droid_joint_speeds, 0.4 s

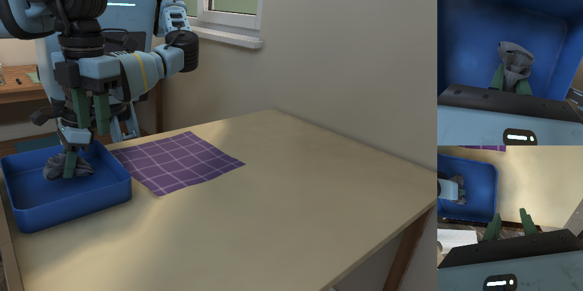R joints 108 28 -82 70 87 -96 -71, 597 -197 1031, 0 1 -100, 92 39 1, 40. L joints 91 -15 -99 68 77 -63 -6, 387 -220 841, -1 -28 -96, -100 2 0, 23. Torso joints 466. Base. Camera 1143 -339 1246, -71 56 -42, 59 80 5

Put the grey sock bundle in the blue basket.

[-0.01, 0.00, 0.00, 0.00, 0.00, 0.00, 0.00, 0.63, -0.08, -0.06, -0.03, -0.14, -0.02, 0.05, -0.06, 0.79, 0.001, 0.000, 0.000, 0.000]
